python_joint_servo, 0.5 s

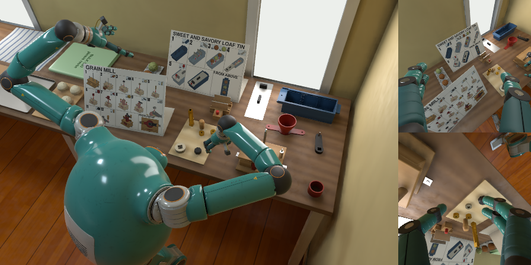R joints 94 58 -76 116 -92 65 105, 436 -56 121, 11 30 -95, -90 44 4, 63, tips 0 -41 145, 12 40 147, -12 39 147. L joints 95 131 -30 122 -62 75 -74, 341 366 512, 79 -7 -61, -22 -96 -18, 126, tips 0 75 145, 12 -74 147, -12 -74 147. Torso joints 463. Base. Camera -245 -669 1338, 43 46 -77, 69 -72 -4
right.servo_j([1.641, 1.017, -1.322, 2.026, -1.599, 1.142, 1.841])
right.gripper.move(0.063)
right.move_thumb(0.000, -0.041, 0.145)
right.move_index(0.012, 0.040, 0.147)
right.move_middle(-0.012, 0.039, 0.147)
left.servo_j([1.659, 2.285, -0.526, 2.134, -1.078, 1.317, -1.289])
left.gripper.move(0.126)
left.move_thumb(0.000, 0.075, 0.145)
left.move_index(0.012, -0.074, 0.147)
left.move_middle(-0.012, -0.074, 0.147)
torso.move(0.463)
base.move(0.000, 0.000, 0.000)

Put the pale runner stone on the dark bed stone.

right.servo_j([1.697, 0.677, -1.385, 1.927, -1.696, 1.159, 1.994])
right.gripper.move(0.064)
right.move_thumb(0.000, -0.041, 0.146)
left.servo_j([1.662, 2.287, -0.525, 2.133, -1.076, 1.318, -1.290])
